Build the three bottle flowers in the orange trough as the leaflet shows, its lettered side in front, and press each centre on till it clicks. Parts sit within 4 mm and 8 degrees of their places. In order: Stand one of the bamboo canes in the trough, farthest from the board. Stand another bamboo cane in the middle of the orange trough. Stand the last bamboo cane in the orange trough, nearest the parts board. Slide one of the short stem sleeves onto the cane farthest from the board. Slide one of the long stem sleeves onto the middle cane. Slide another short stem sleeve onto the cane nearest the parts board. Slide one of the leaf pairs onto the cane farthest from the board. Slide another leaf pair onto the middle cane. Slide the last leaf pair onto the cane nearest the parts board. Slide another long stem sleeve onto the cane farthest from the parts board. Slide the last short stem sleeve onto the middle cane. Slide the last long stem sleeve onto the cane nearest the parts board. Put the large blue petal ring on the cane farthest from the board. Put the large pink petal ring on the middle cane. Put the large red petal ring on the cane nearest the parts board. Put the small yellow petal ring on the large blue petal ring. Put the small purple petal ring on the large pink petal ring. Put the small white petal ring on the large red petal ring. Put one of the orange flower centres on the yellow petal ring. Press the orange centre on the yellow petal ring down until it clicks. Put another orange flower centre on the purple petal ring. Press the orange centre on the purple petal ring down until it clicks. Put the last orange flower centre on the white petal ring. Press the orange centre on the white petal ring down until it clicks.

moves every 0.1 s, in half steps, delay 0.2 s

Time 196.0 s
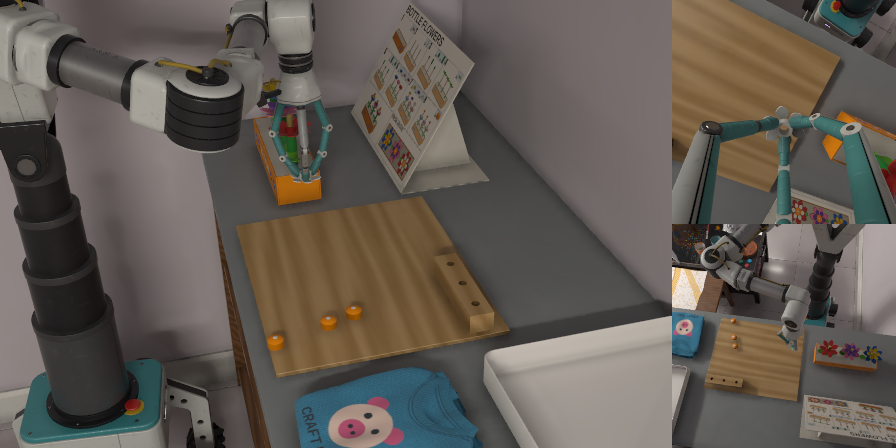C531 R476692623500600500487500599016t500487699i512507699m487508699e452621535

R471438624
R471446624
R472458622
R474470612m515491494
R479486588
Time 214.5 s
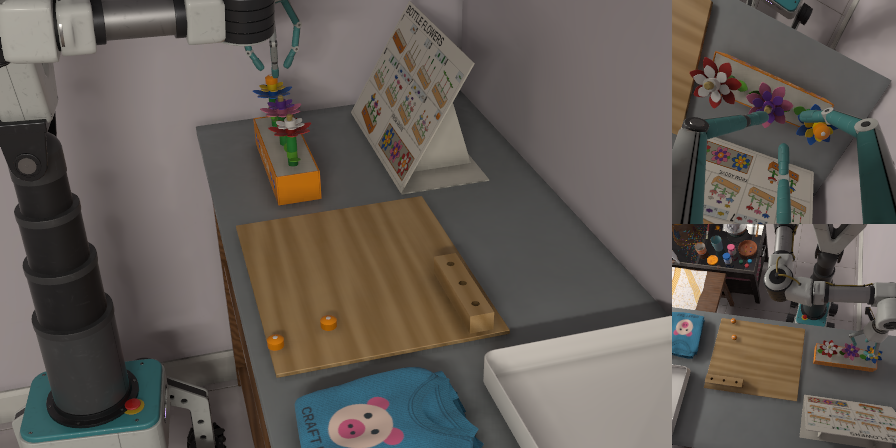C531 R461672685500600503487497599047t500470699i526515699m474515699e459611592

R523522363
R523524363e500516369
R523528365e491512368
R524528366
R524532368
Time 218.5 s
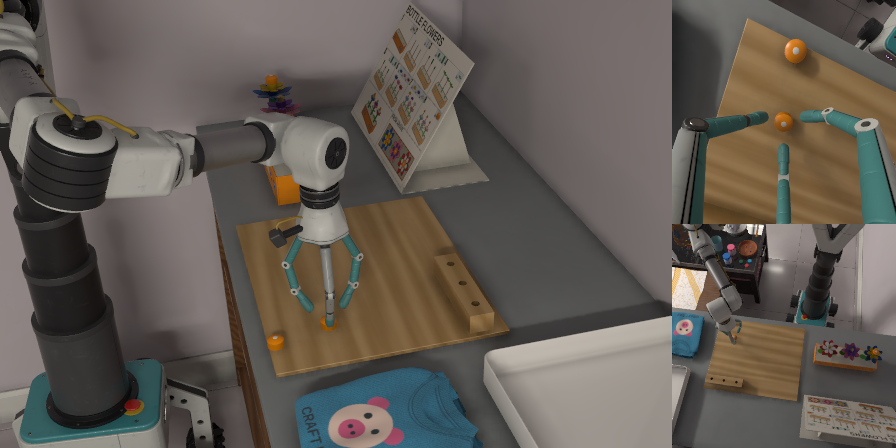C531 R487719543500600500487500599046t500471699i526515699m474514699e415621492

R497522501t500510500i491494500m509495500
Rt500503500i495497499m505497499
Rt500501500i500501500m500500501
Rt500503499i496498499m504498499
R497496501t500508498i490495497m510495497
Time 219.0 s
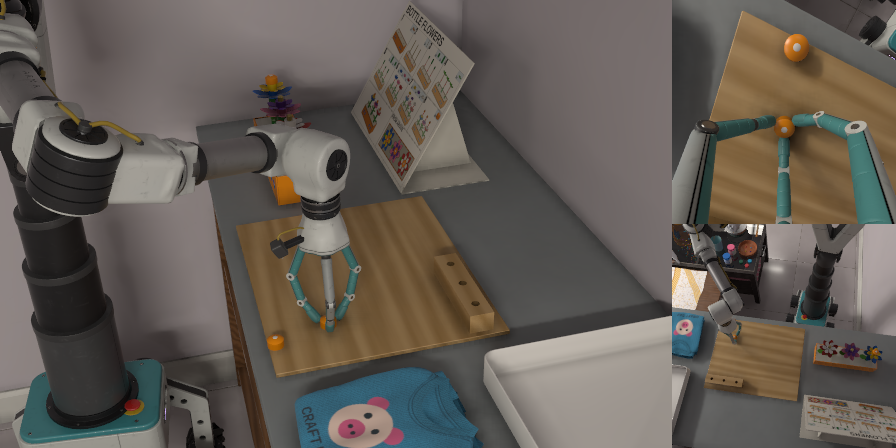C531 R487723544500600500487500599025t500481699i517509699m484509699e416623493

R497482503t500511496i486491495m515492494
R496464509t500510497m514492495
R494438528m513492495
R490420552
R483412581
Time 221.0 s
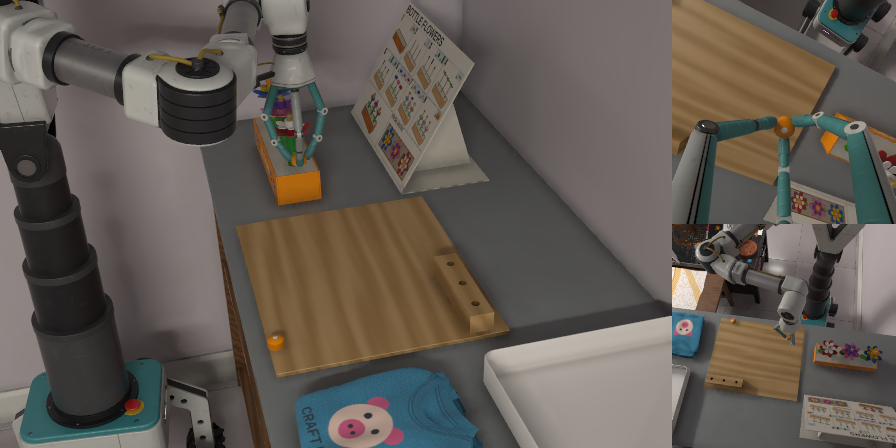C531 R473683623500600500487500599021t500483698i515509699m485509699e451618532

R472470639
R472474639t500508498i486492495
R472476639
R472480639
R472484639
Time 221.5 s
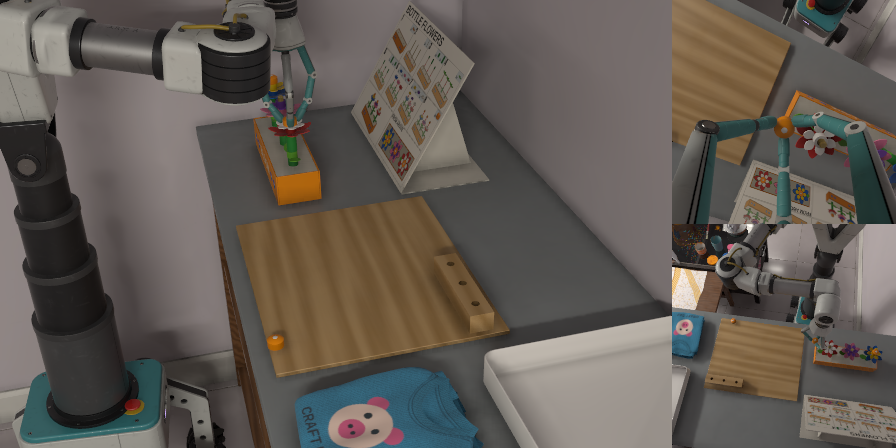C531 R469678649500600500487500599021t500483699i515509699m485508699e460615559

R472488639
R473496631
R475502619e489492612
R481510593t500509497m513494495
R485512565
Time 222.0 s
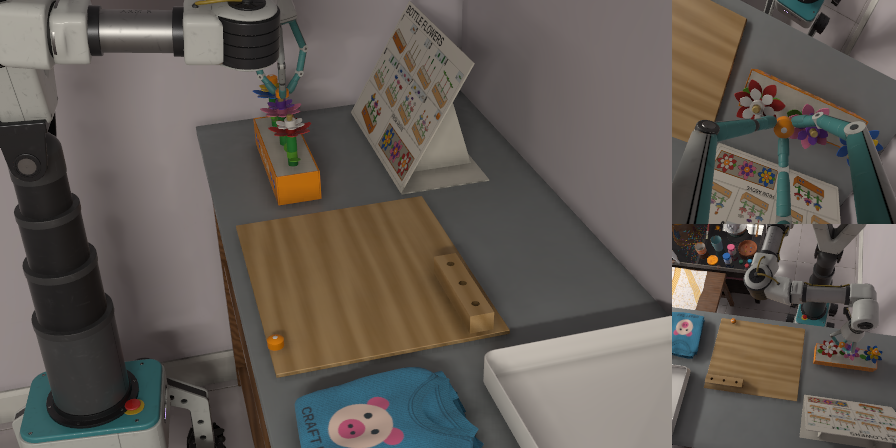C531 R464677677500600500487500599021t500483699i515509699m485508699e460614586

R490510537
hold
hold
hold
hold
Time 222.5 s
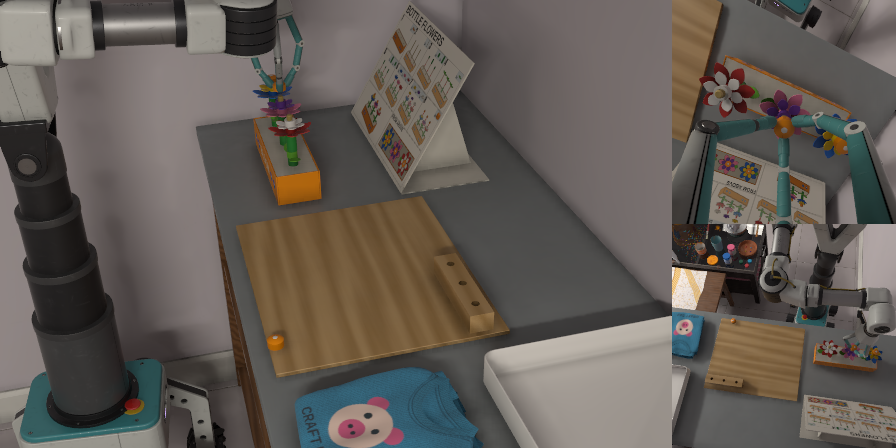C531 R462678685500600500487500599021t500483699i515509699m485508699e459614593

hold
R499510502499500502500
R502520501499500504500
R502524501
R499522502
R497518501
R497516503
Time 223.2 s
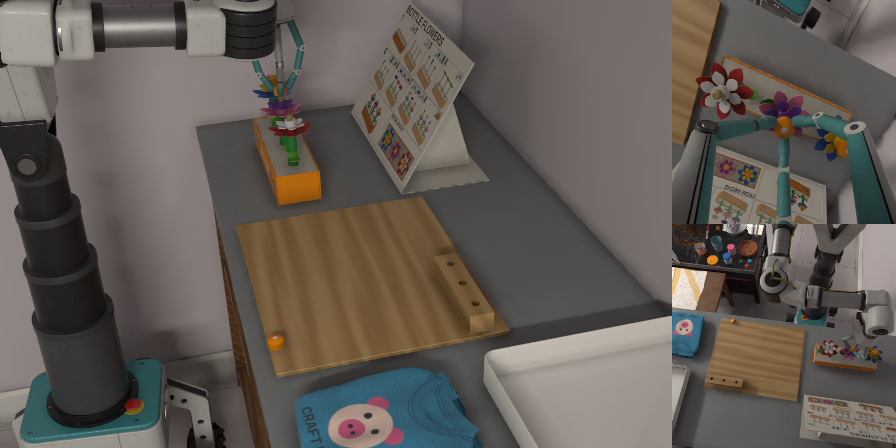C531 R463682685498600500487500599021t500483699i515509699m485508699e458616594

hold
hold
hold
R497502501t500506498i490494496m510495497
Rt500502499i497498499m503498499
R497500501t500499500i501500500m499500500
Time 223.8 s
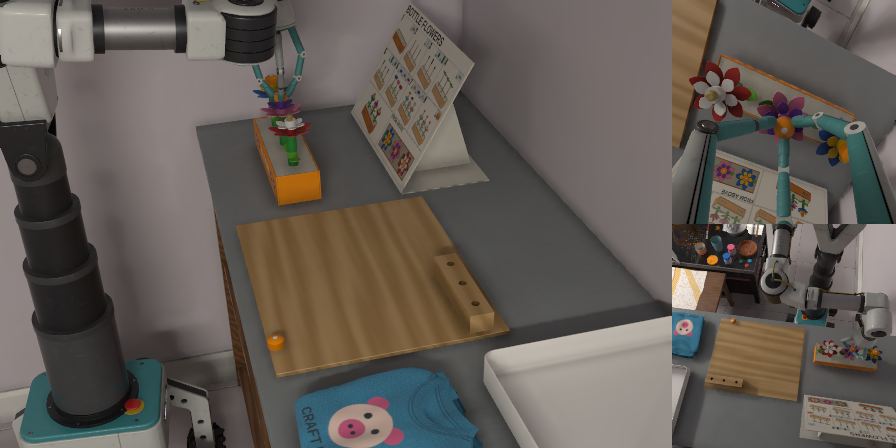C531 R463684685498600500487500599024t500482698i516509699m484509699e458617594

R497496501t500499500i501501500m499501500
R497492501t500498500i501501500m499501500
R499486502t500498500i502501500m498501500
R497482501
R497480501t500499500i502501500m498501500
Rt500498500m499501500
Rt500498501
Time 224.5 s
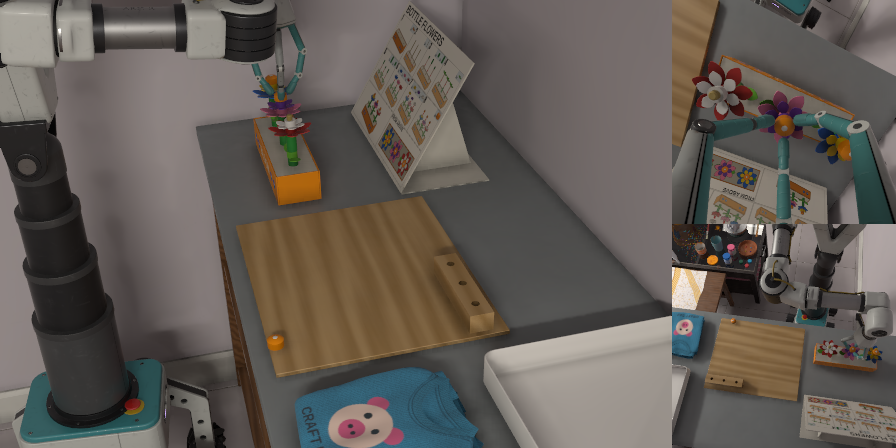C531 R463681685498600500487500599030t500479698i519511699m481510699e458616594

Rm499501500
Ri501500501
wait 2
R497494503t500505500i495497500m504498500
R495492502
R495488502t500505500i495497499
R497490503t500505500i495497500m504498500
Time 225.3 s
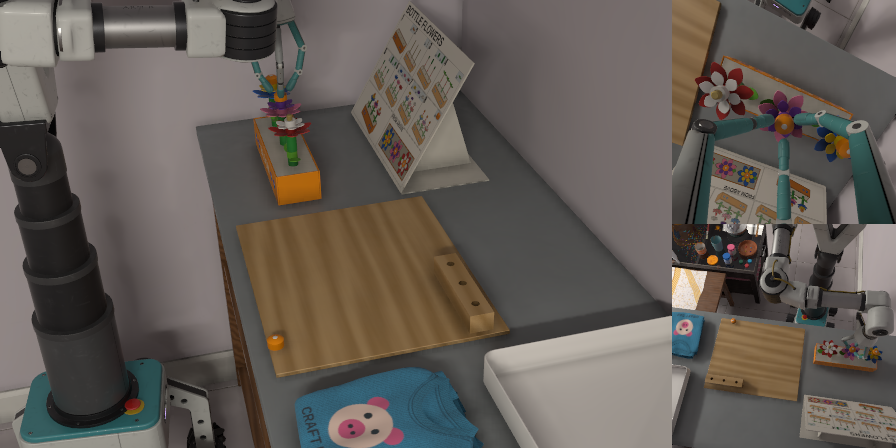C531 R463681685498600500487500599025t500482699i516509700m483510699e458615594

R497490503t500505500
Rt500505500i496498500m503498500
Rt500505500i495497500m503498500
R497500501t500505500m503498500
Rt500505500i496498500m503498500
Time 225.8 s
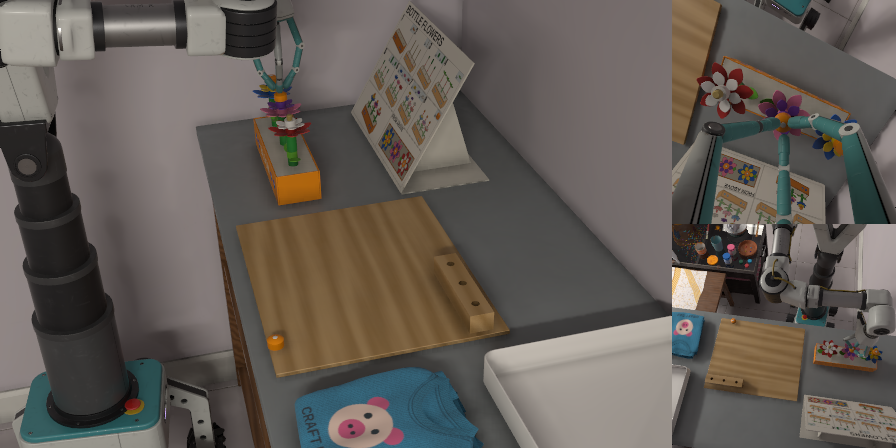C531 R462679685498600500487500599011t500489699i510505700m488507699e458615594

R497504501t500505500i495497500m503498500
R497510501t500505500m503498500
R497516501i496498500m503498501
R497522501m504498500
R497530501m504498500
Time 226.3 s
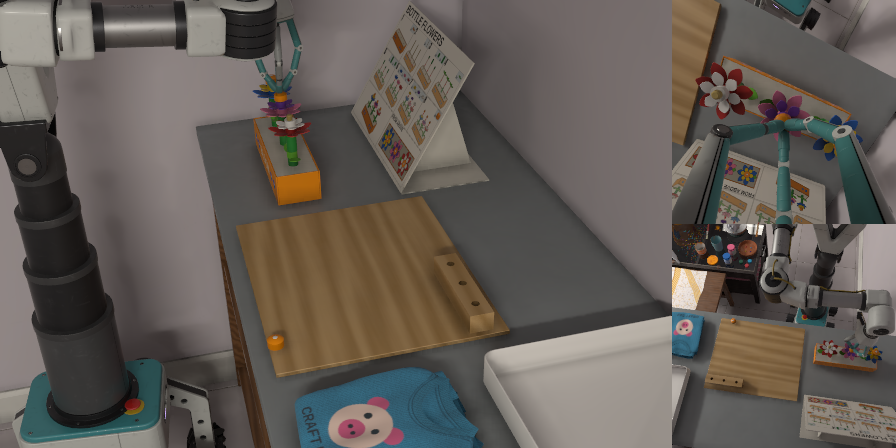C531 R462680685498600500487500599000t500495700i505504700m492504699e458615594

Rm505497500
Ri498498499m502499499
R500516500t500506498i493495497m507496497
R500506500t500510496i488492495m512493495
R499496502t500512496i485489494m514491494
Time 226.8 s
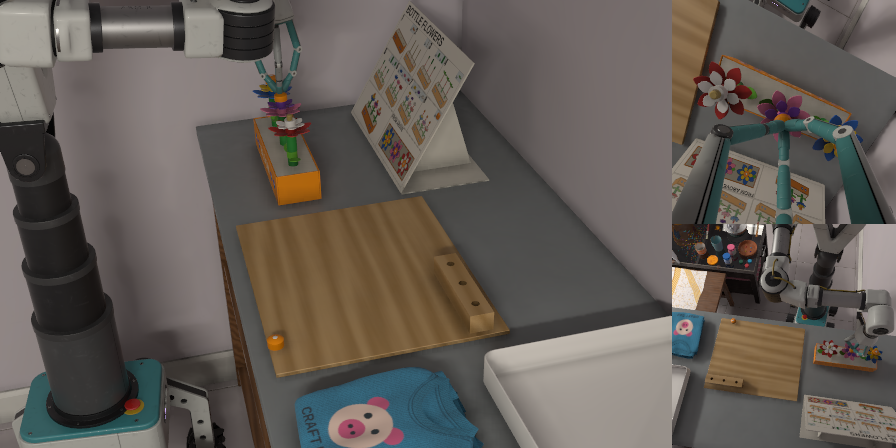C531 R462681685499600500487500599000t500496699i505505699m493504699e458616594

R497488501
hold
R496488500i486490493
Rt500511495
R497496501
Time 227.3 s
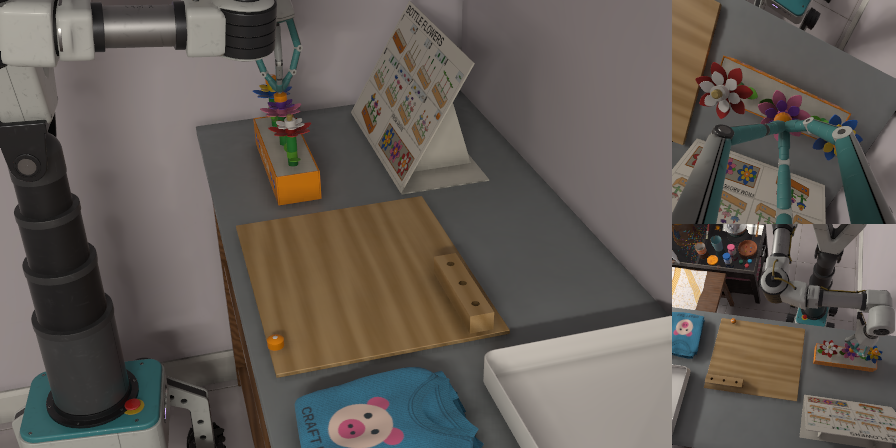C531 R462679685498600500487500599000t500497699i504504700m495503699e458615594

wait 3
Rt500504499i495495498m504497499
R497500501i495496498
Rt500504499
Rt500504498m505498498
hold
hold
R497486497t500501499i497498498m503499498
R497472486t500490500i507503499m494504499
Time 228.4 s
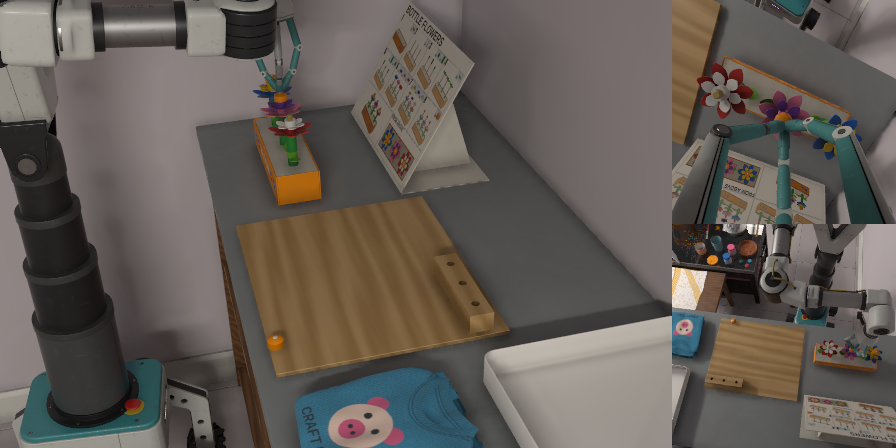C531 R463679685498600500487500599000t500496699i504504700m494504699e458615594

R500468457t500478500i518510500m484509500
R499474425t500476500i521512500m481511501e515488424
R501488393t500485500e515496394
R502500374i506503500
R502512368t500500501i501500500
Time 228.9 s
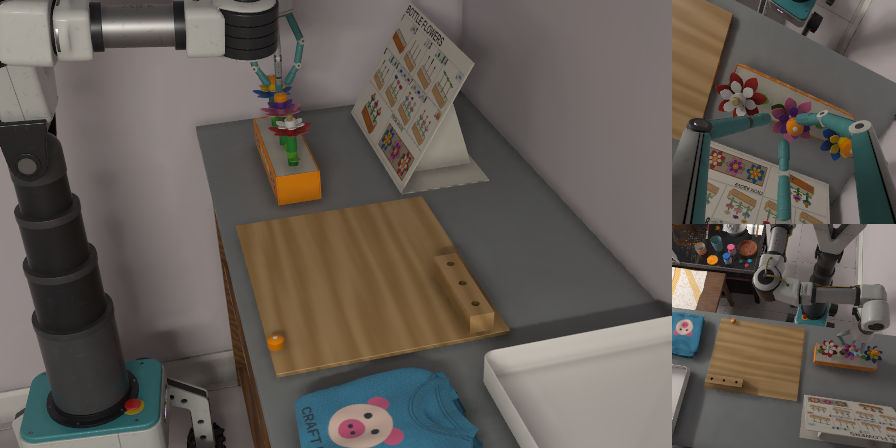C531 R463675675499600500487500599045t500470699i525515699m476514699e460613583

R503520366t500501500
R502524368
R502526368
R500530369
R501532370498500499500
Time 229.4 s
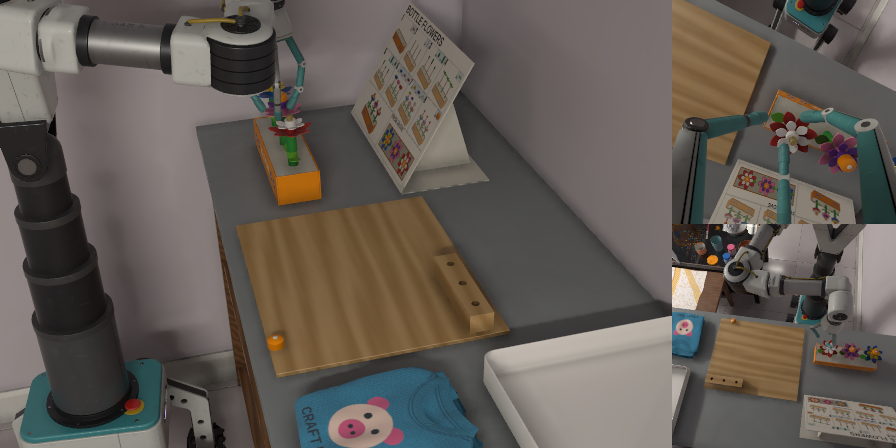C531 R464680644499600500487499599047t500471699i526515699m474515699e459617555

R501534370e456510371
R501534370
R501534370
R501536370
R501538370
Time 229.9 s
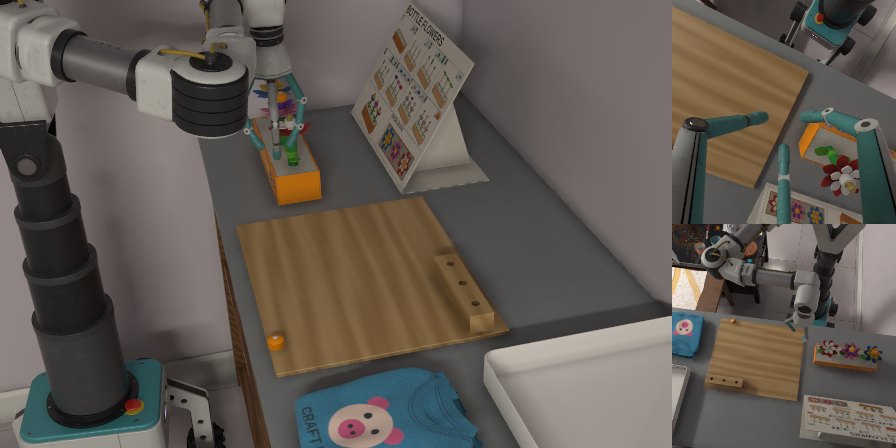C531 R464687616499600500487500599047t500471699i526515699m474515699e449619529

R501538370
R501540371
R503540372
R503540372e407486404
R503540372499500497500
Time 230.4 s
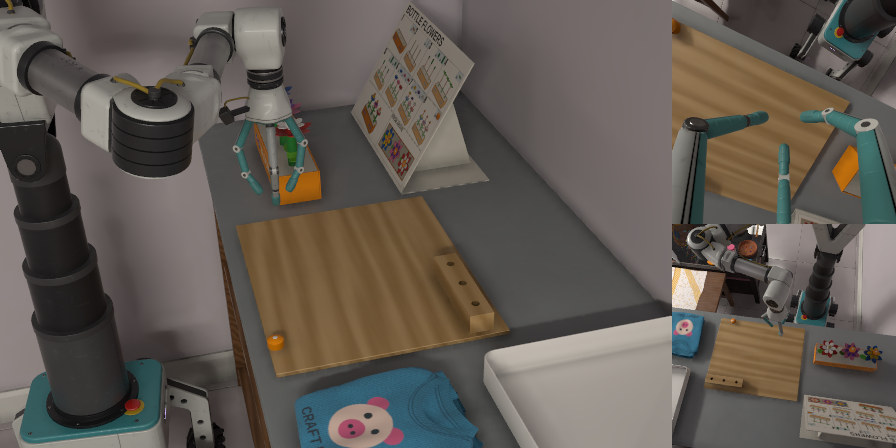C531 R465695591499600500487500599047t500471699i526515699m474515699e433621506

R501542371
R501544371
R503544372
R503546372
R502546374
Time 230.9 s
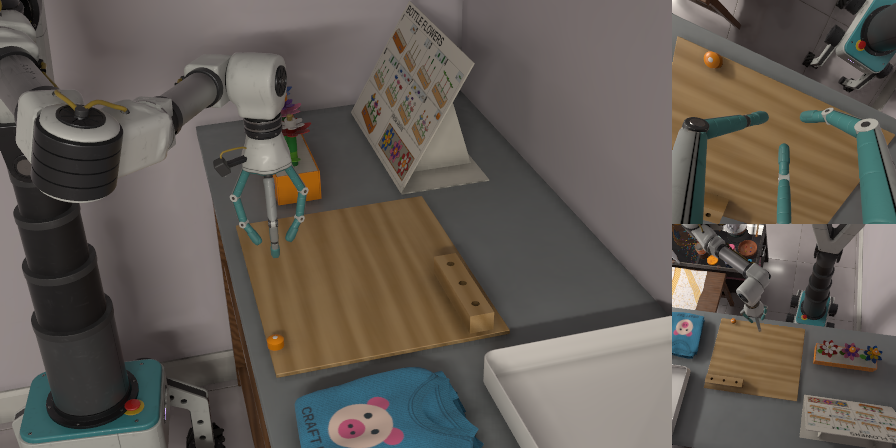C531 R465704564500600500487500599047t500471699i526515699m474515699e413618490

R501548376
R502546385
R501544397
R501538421
R500530446
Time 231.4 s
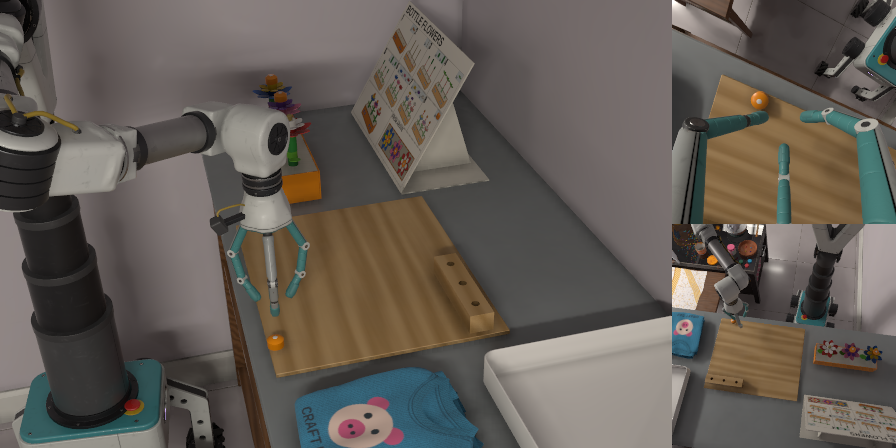C531 R466714539500600500487500599047t500471699i526515699m474515699e399615483

R498518473
hold
hold
R497498501
hold
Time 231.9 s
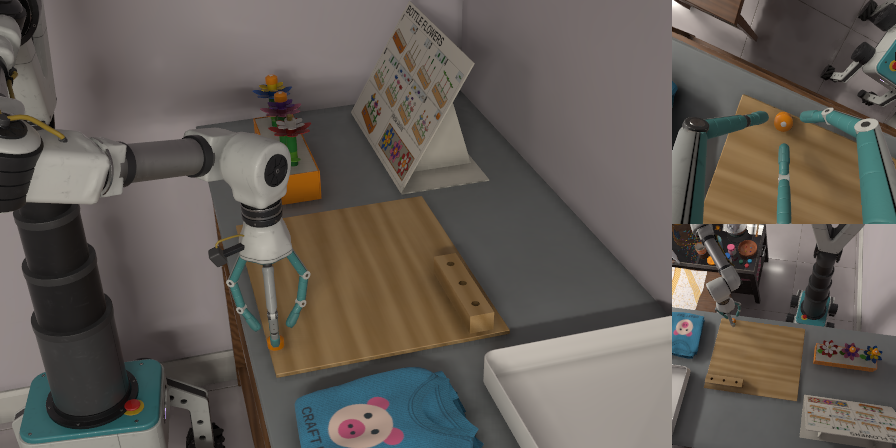C531 R466719532500600500487500599047t500471699i526515699m474515699e396614482

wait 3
R499496502
hold
hold
R499514504t500505500i496497500m505497500
R499528504t500510500i491494500m510494500
R499530504t500511500i490494500m510494500
R499520502t500502499i497498499m503498499
Rt500506498i492495497m508495497
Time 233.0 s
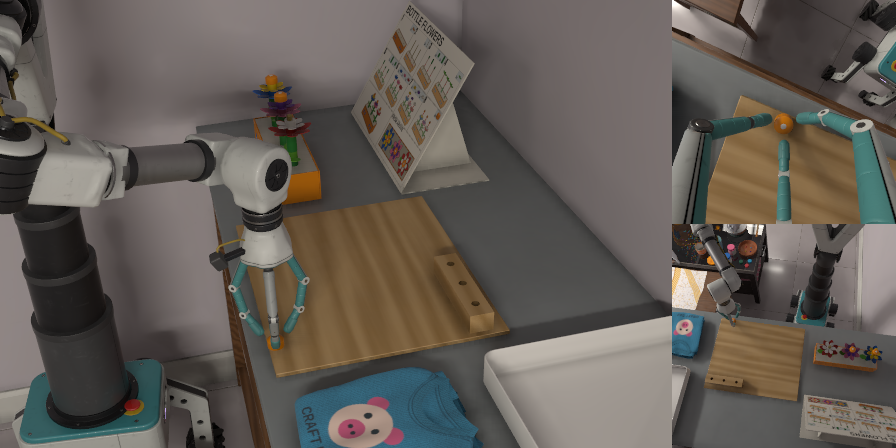C531 R466722532500600500487500599027t500480699i518510699m483510700e397616482

Rt500499500i501500500m500499500
Rt500503500i496498499m505497499
R497496501t500507498i490495497m510495497
R499484504t500511497i487493496m513493495
R498466510
R498446533t500509498
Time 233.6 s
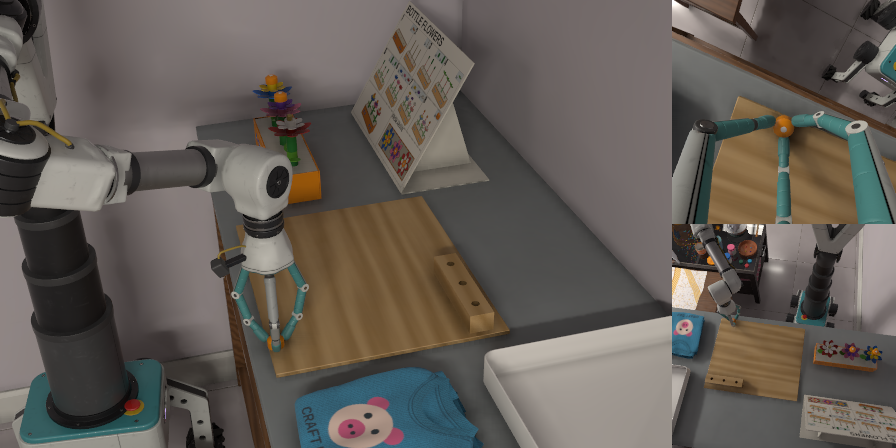C531 R466723532500600500487500599022t500482698i515509698m485508699e397616482

R498432559
R498426587e534496513
R499428607e547500518
R498432620
R498438626
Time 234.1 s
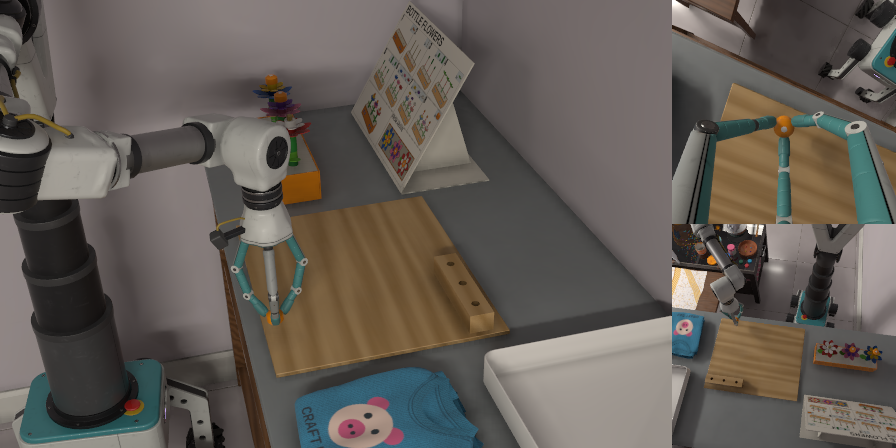C531 R467711544500600500487500599021t500483698i515509698m486509698e402615484

R499444629
R499448629
R499450630
R499452630e588506566
R498454632
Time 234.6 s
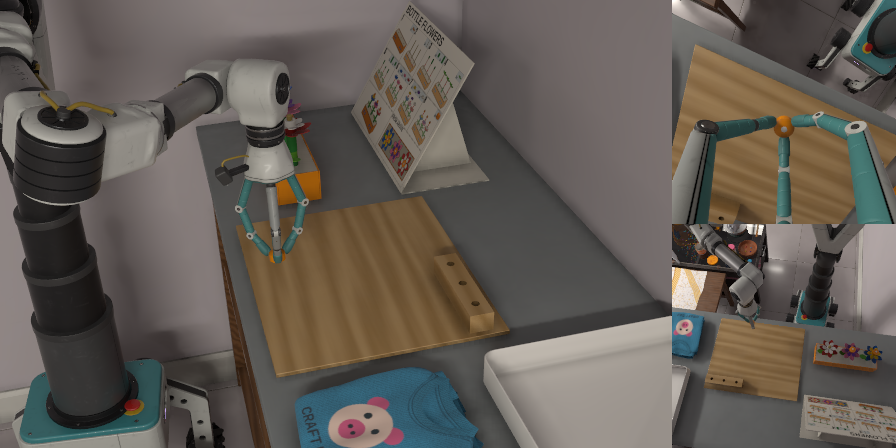C531 R467699570500600499487501599021t500483698i515509698m486509698e419618494

R498456632
R497458634
R497460634
R497462634
R499462635
